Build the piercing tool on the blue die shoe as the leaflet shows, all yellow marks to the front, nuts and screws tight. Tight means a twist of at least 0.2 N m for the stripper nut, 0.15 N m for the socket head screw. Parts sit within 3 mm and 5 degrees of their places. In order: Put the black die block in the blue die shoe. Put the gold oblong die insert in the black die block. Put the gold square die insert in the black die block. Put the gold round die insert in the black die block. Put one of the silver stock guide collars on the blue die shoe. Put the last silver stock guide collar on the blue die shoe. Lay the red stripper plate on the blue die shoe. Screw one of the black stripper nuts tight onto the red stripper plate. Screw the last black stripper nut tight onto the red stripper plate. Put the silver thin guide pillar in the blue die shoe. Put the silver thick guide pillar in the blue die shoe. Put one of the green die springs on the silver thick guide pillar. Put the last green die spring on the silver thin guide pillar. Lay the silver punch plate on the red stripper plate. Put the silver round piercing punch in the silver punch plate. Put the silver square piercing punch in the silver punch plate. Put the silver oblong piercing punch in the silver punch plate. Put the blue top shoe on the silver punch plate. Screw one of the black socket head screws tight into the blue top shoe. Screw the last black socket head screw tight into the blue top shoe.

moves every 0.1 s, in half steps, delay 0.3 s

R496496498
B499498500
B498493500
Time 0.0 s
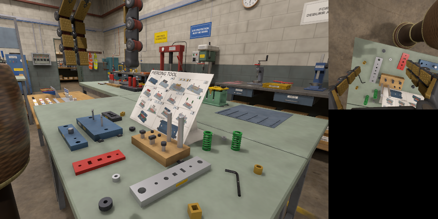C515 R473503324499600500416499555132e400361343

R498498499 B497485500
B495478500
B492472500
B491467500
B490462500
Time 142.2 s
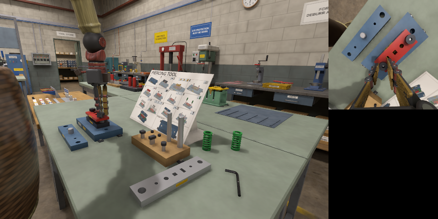C515 R432551420501600499516501599025e416385381

R499496497504616502500
R499496497502616501500
R499496497500608500500
R501496498500568500500
hold
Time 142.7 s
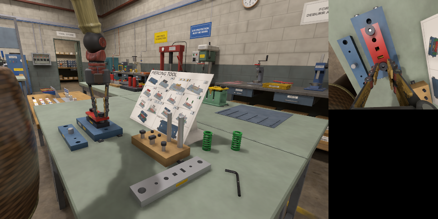C515 R432551420500600500595500531025e416386381

R501496498500504500500
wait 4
R501496498500500500510
R501496498500500500508
hold
hold
hold
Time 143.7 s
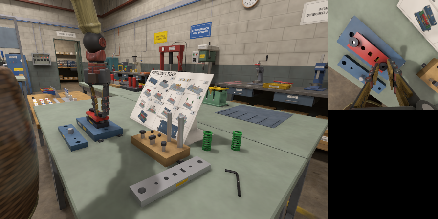C515 R432551420500600500600500490025e416386381

hold
R500496496500474500500
R500494496500430500500
R499494497500400500500
R499496497500390500500
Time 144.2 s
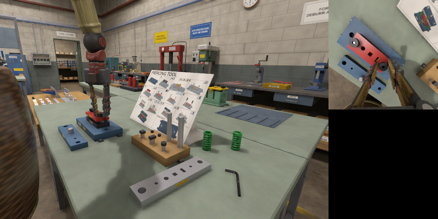C515 R432551420500600500600500490033e416386381

R502498496500390500500
R502498496500390500500
R502496496500390500500
R502496496500388500500
R502496496500388500500
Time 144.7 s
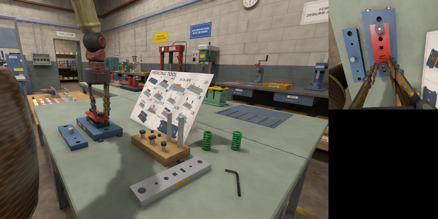C515 R432551420500600500572500569033e416385381

R499498497500390500500
R499498497501390498500
R501496498501390498500
R501496498500390500500
R502496496500388500500
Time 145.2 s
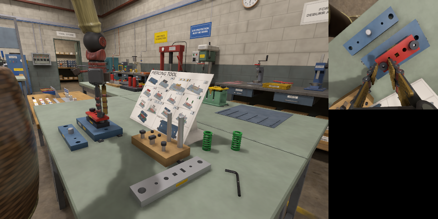C515 R432551420500600500476500597033e416385381

R502498496500388500500
R501496498501390498500
R501496498499390497500
R499496497498388499500
R499498497500388500500
